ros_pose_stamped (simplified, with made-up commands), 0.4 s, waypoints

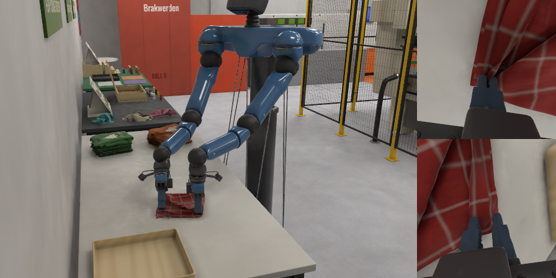R 743 -19 30, 49 38 -78, 62 48 63, 18. L 676 120 26, 5 4 -100, -79 -61 -7, 2. Base. Camera 1836 961 800, -79 -53 -31, -56 83 0
right_pose: {position: {x: 0.7427, y: -0.0186, z: 0.0299}, orientation: {x: 0.416, y: 0.847, z: 0.299, w: 0.146}}
right_gripper: {position: 0.0180}
left_pose: {position: {x: 0.6760, y: 0.1198, z: 0.0265}, orientation: {x: -0.896, y: 0.442, z: -0.013, w: 0.031}}
left_gripper: {position: 0.0019}
base: {forward: 0.0000, left: 0.0000, turn_left: 0.000}

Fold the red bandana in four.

right_pose: {position: {x: 0.7464, y: -0.0162, z: 0.0290}, orientation: {x: 0.414, y: 0.845, z: 0.302, w: 0.150}}
left_pose: {position: {x: 0.6761, y: 0.1199, z: 0.0255}, orientation: {x: -0.896, y: 0.442, z: -0.013, w: 0.031}}
left_gripper: {position: 0.0011}
base: {forward: 0.0003, left: 0.0002, turn_left: 0.000}
